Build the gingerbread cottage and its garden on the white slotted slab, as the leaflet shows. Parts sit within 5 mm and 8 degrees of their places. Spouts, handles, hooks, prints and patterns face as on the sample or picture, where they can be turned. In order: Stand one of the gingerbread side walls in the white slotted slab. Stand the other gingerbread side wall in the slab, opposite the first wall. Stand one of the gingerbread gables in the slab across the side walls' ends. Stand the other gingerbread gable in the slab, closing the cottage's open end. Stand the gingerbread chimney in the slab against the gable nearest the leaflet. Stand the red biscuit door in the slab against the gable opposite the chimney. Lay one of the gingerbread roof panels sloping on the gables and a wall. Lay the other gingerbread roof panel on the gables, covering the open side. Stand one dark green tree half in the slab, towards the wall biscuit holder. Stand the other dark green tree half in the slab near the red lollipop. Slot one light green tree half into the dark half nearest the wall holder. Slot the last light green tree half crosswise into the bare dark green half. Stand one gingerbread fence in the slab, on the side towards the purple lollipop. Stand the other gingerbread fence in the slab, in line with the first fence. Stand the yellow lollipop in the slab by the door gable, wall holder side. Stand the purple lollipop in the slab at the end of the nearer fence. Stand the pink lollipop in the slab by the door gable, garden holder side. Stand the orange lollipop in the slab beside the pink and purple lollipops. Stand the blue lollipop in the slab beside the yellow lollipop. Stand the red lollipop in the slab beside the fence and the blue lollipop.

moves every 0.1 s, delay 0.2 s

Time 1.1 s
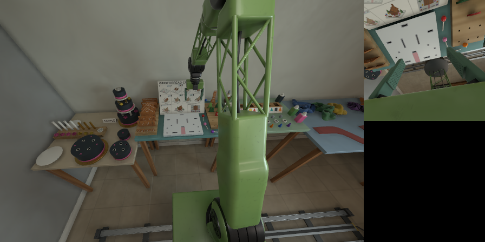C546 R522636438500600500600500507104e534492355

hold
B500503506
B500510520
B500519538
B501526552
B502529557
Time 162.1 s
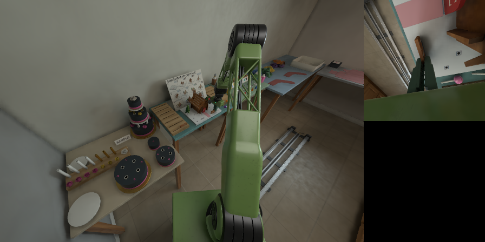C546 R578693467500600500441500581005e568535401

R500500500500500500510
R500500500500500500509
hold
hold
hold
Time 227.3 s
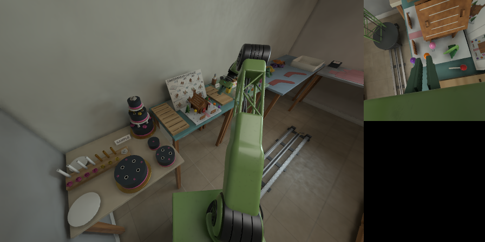C546 R582659486451579464441500581011e587555410

B515475489
B521466484
B527458481
B532453478
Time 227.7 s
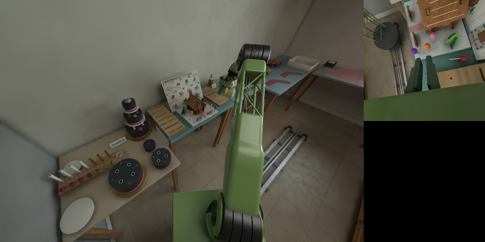C546 R582659486451579464441500581011e587555410

B536449476
B538447475
B539447475
B539449476
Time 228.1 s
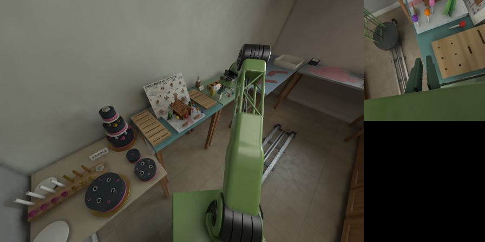C546 R582659486451579464441500581011e583555408

B537453478
B534459480
B530466482
B523474486
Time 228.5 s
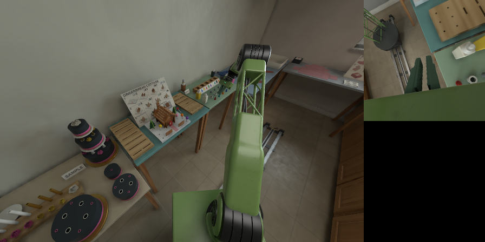C546 R582660486451579464441500581011e583555408

B516482491
B508491495
hold
hold
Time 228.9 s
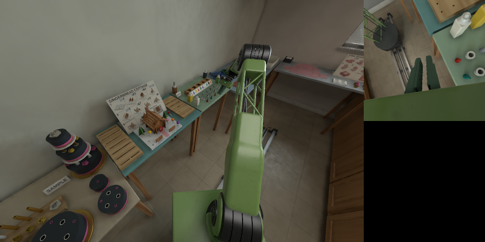C546 R582659486451579464441500581011e586555409

hold
hold
hold
hold
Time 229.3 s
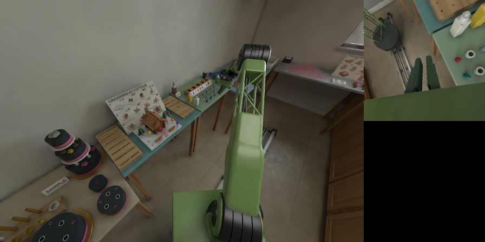C546 R582659486451579464441500581011e587555410

R493499501
R483497502
R468495504
R456495506
R448496508
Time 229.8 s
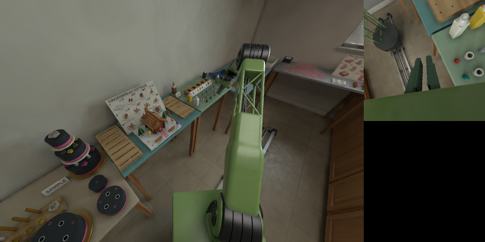C546 R577659486451579464441500581011e582554410

R446497508
R445498508501500500500
R445499508502500500500
R445501509505499499500
